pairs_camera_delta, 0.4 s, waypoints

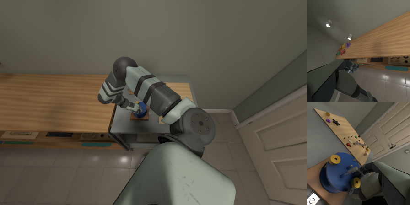R -129 64 739, 0 57 82, 100 4 -3, 33, tips 12 16 104, 20 62 105, 5 62 106, -8 34 55. L -533 201 238, 0 57 82, 81 48 -33, 81, tips 13 10 103, 18 -89 104, 3 -89 105, -11 -90 102. Base. Head -54 55. Camera 733, 0 -57 -82

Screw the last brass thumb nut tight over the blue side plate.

R: position x=+0 y=-7 z=-10 grip=+3 thumb thumb_x=+0 thumb_y=-2 thumb_z=+0 index index_x=-1 index_y=+0 index_z=+1 middle middle_x=+0 middle_y=+2 middle_z=+0 ring ring_x=+0 ring_y=+0 ring_z=+0 | L: position x=+0 y=+0 z=+0 rotation rx=-0.1 ry=+0.0 rz=+0.0 | base forward=+0 left=+0 turn_left=+0.0
